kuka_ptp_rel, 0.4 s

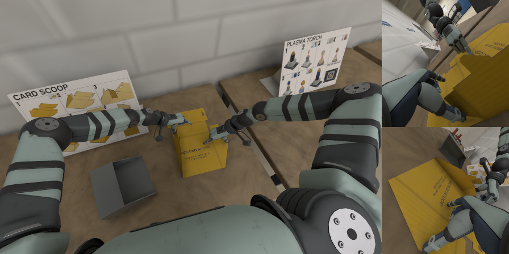R joints 103 54 38 108 17 -14 -120, 408 -205 8, 1 -1 -100, 16 99 -1, 65, tips 13 -13 102, 12 92 103, 5 36 62, -8 33 55. L joints 88 16 55 79 3 -15 -92, 507 -66 34, 0 -25 -97, -21 95 -25, 54, tips 12 7 104, 12 -83 105, 5 -37 62, -9 -33 55. Torso joints 805. Base. Head -13 58. Camera 119 -17 664, 52 -12 -85, -23 -97 0

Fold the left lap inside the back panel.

R: PTP_REL {A1 0.04, A2 0.06, A3 -0.02, A4 0.09, A5 0.02, A6 0.06, A7 -0.02}
R: GRIP(49.4)
R: SET_thumb({thumb_x 0.1, thumb_y 3.1, thumb_z 0.3})
R: SET_index({index_x 0.4, index_y -2.6, index_z 0.9})
L: PTP_REL {A1 -0.10, A2 -6.60, A3 0.20, A4 -7.96, A5 6.06, A6 -8.61, A7 6.71}
L: GRIP(50.7)
